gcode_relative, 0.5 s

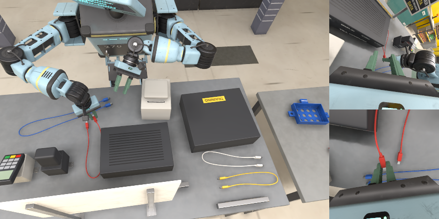R 509 -162 69, -1 9 -100, 37 -92 -9, 12. L 479 -10 229, 66 -41 -63, 3 -82 57, 34. Base. Camera 1067 75 1012, -51 11 -85, 13 99 5

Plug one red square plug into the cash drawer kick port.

T1 G91 G1 X6.4 Y21.2 Z31.1 A8.9 B-12.6 C41.2 S0.0
T2 G91 G1 X17.9 Y-31.4 Z-46.9 A-0.2 B-0.4 C0.6 S34.4
